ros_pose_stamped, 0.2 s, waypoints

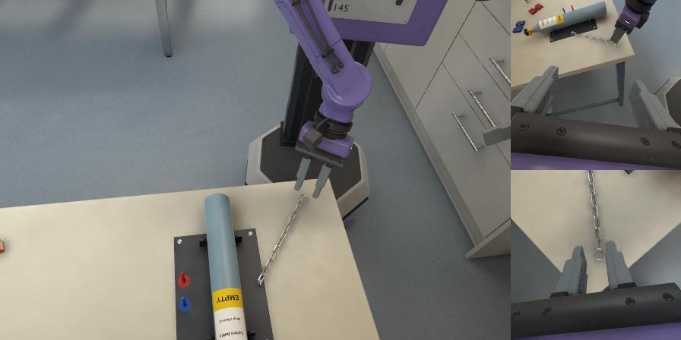R 513 -110 47, 43 -16 -89, -36 -93 0, 28. L 539 168 232, 14 -82 -55, -94 6 -34, 94. Base. Camera 938 -223 676, -58 1 -81, -7 100 6
right_pose: {position: {x: 0.5134, y: -0.1100, z: 0.0470}, orientation: {x: 0.956, y: -0.175, z: 0.231, w: 0.043}}
right_gripper: {position: 0.0278}
left_pose: {position: {x: 0.5387, y: 0.1685, z: 0.2316}, orientation: {x: 0.541, y: -0.693, z: 0.420, w: 0.224}}
left_gripper: {position: 0.0940}
base: {forward: 0.0000, left: 0.0000, turn_left: 0.000}

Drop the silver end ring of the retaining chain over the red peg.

right_pose: {position: {x: 0.5185, y: -0.1141, z: 0.0268}, orientation: {x: 0.952, y: -0.198, z: 0.230, w: 0.049}}
left_pose: {position: {x: 0.5392, y: 0.1683, z: 0.2314}, orientation: {x: 0.541, y: -0.693, z: 0.420, w: 0.224}}
base: {forward: 0.0001, left: 0.0000, turn_left: 0.000}
